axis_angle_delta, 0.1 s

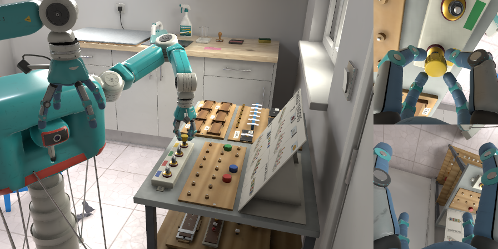R 438 -88 1157, 0 0 -100, 0 100 0, 126, tips 0 -73 123, 72 0 123, 0 72 123, -72 0 123. L 311 422 870, -1 -1 -100, 1 -100 1, 36, tips 0 25 123, 25 0 123, 0 -25 123, -25 0 123. Base. Camera 1072 -431 1450, -60 68 -42, 75 67 2

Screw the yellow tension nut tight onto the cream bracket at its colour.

right position: 0.0 0.0 0.0
left position: 0.0 0.0 0.0; rotation: 0.02 0.00 1.00 27.5; gripper: 3.6; thumb: 0.0 0.0 0.0; index: 0.0 0.0 0.0; middle: 0.0 0.0 0.0; ring: 0.1 0.0 0.0
